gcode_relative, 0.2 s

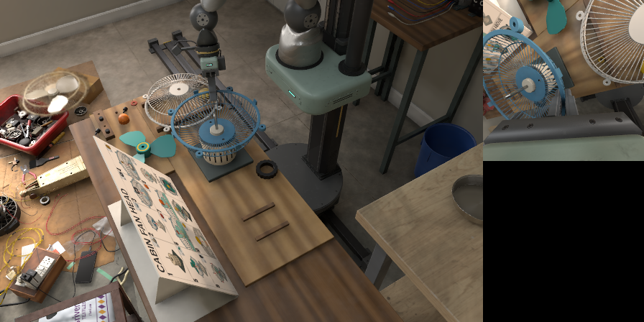R 413 100 976, 14 35 -93, -34 -86 -38, 7. Base. Camera 765 1011 1797, -28 -59 -76, -88 47 -4

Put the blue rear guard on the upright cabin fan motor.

G91 G1 X-0.1 Y-0.1 Z-4.7 A0.0 B0.0 C0.0 S0.3
